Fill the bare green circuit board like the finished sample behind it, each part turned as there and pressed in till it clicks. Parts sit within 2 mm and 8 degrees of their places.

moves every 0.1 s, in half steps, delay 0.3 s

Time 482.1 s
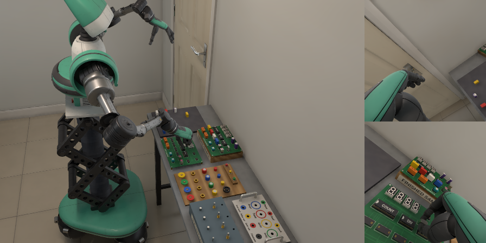C536 R512767567506600503596493527000t515537624i516555626m506545563r489542556l478542551e452688490 L478680678501600500404501473096t515512623i521394624m504394625r487393622l472396602e402667730

R511510466
R506510480
hold
hold
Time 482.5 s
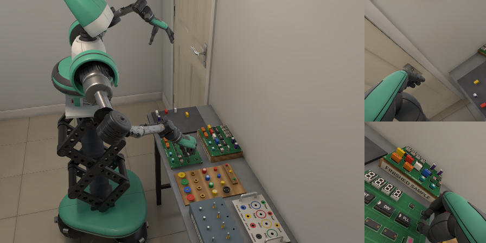C536 R517769554506600503596493526000t515537624i516555626m506545563r489542556l478542551e448679486 L478680678501600500404501473096t515512623i521394624m504394625r487393622l472396602e402667730

R500500500
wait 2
R496502496500498498500
R494504494500496496500
R496508494
R498508498
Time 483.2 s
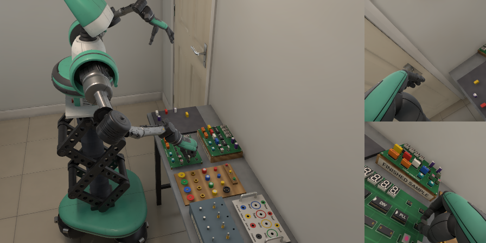C536 R517770552506600503596493526000t515537624i516555626m506545563r489542556l478542551e447679486 L478680678501600500404501473096t515512623i521394624m504394625r487393622l472396602e402667730

R500506500
R500506500t503510497m500500499r500501500
R500506500
hold
